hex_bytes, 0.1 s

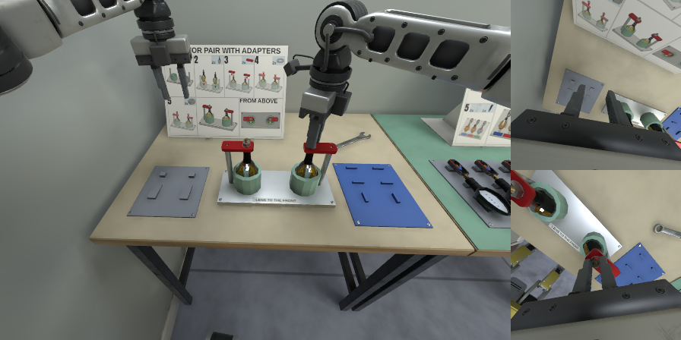R 131 262 368, 0 100 -1, 56 1 83, 16. L -202 211 499, 0 100 0, 99 0 14, 39. Base. Head 8 44. Camera 423, 0 70 72, 100 0 0

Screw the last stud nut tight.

7FD7FC7FA800809AADFFF800800800800800800A5C800800800800800
